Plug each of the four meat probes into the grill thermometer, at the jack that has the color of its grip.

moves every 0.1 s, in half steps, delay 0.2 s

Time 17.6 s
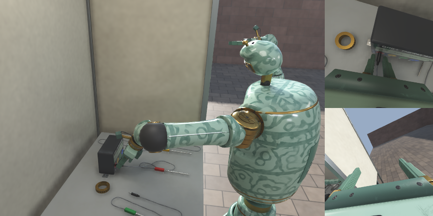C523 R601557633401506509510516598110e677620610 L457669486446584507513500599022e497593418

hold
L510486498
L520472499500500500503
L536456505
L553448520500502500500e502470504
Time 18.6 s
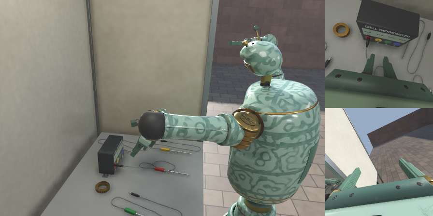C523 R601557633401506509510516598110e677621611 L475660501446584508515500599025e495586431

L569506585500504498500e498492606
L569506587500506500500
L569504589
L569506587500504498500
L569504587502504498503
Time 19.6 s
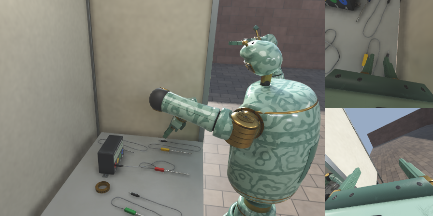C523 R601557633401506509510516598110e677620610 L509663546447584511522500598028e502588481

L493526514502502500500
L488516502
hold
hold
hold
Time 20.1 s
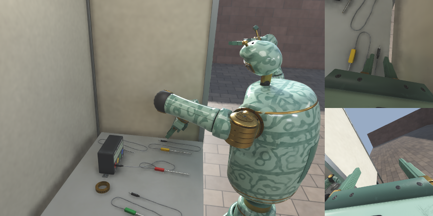C523 R601557633401506509510516598110e677621610 L511669553447584512523500597028e506594490

hold
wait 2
L494506500
L488516502
L480526503
L478532503
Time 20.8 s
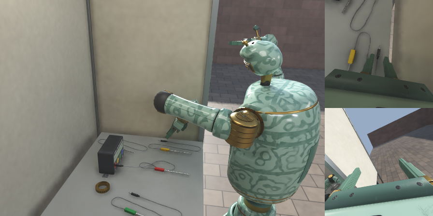C523 R601557633401506509510516598110e677621610 L510670553447584513523500597028e506594490

L482528501
L490516502
L494508500
L496504500
L498502500
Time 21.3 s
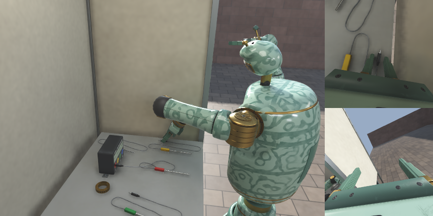C523 R601557633401506509510516598110e677621610 L506676554447584512523500597028e505599489

hold
L502500500500500498472
hold
hold
hold
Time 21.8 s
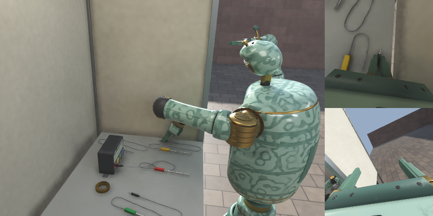C523 R601557633401506509510516598110e677621610 L505677554447584513523500597009e505600489

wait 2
L500486498
L500468498
L496446492
L489436480500498502500
L472450453500496500500
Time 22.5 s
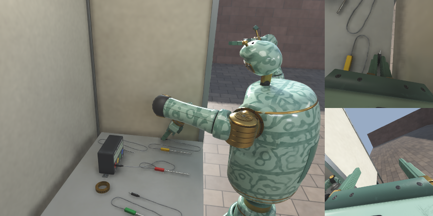C523 R601557633401506509510516598110e677621610 L506672553448584513523500597009e505598488

L457476426500496500500
L447492412500496500500e465480417
L448498408498494500500e471484417
L448498408e475488411
L447498410498496500500
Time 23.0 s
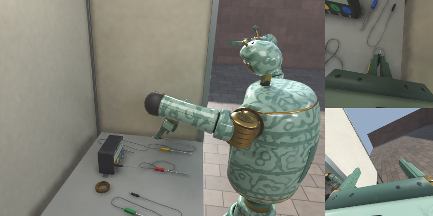C523 R601557633401506509510516598110e677621610 L495664534447584511520499598009e496588468

L447498410500496500500
L450500408500494500500
L449498410500494500500
L447500410498494500500
L447502414e511502410
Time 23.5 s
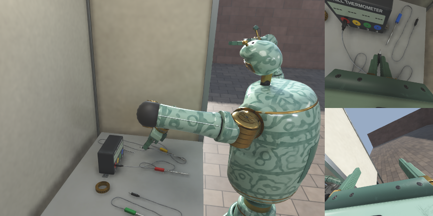C523 R601557633401506509510516598110e677621610 L482663512447584509516499599009e493587447

L449506424500496500500e515504425
L452520454
L455532482
L464528499
R500500500 L474512503
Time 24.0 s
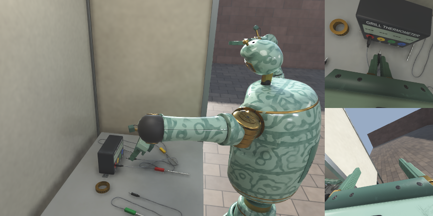C523 R601557633401506509510516598110e677620610 L469667494447585507513499599009e496589425

L486502501
hold
hold
hold
hold
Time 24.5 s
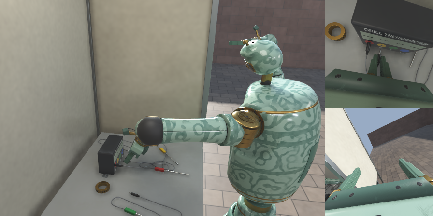C523 R601557633401506509510516598110e677621610 L464669494447584507513499599009e495592425

L502498500
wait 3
L492498502
L484498503
L484498501
L486500501
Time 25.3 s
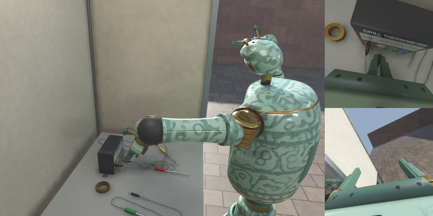C523 R601557633401506509510516598110e677621610 L463669495447584507513500599009e495592426

L482500501
L480498503
L476498505500500502500
L476500505
L480500503
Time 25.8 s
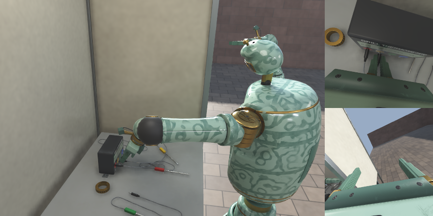C523 R601557633401506509510516598110e677621610 L459669495448585507513500599009e495592426

hold
L496498500
L504498500
L506498500
hold
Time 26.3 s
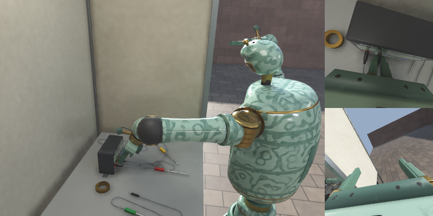C523 R601557633401506509510516598110e677621610 L457669495447585507513500599009e495592427

hold
L506498500500500500513
hold
hold
hold
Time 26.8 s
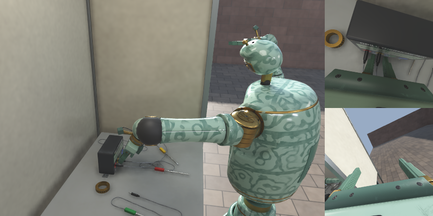C523 R601557633401506509510516598110e677621610 L458669495446584507513500599022e495592427

hold
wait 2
L506488498
L516474497500500500503
L530458489
L541450476500502500500
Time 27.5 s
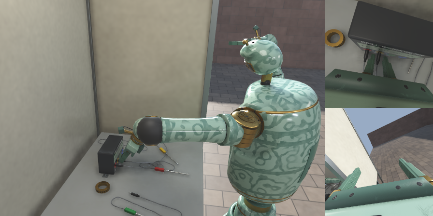C523 R601557633401506509510516598110e677621610 L459666495446584507513500599025e495591426

L542464448500508498500e525486431
L541488422498514498500e538510401
L542504408498518498500e555540384
L542508406500516498500e571556381
L540508405500516500500e589560383
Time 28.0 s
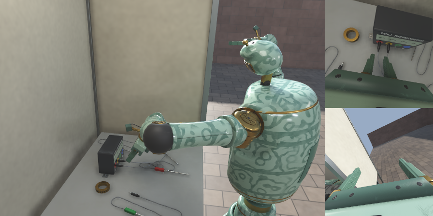C523 R601557633401506509510516598110e677621610 L471660480448585512522500598025e504592405

L540508405500516500500e602556392
L540508407498516500500e614546402
L538510409498516500500
L527518423498514498500
L516524443500510498500
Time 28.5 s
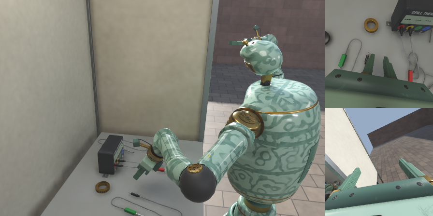C523 R601557633401506509510516598110e677621610 L481662458450585519535500594025e526604381

L501528472
L490526494
L490514504
hold
hold
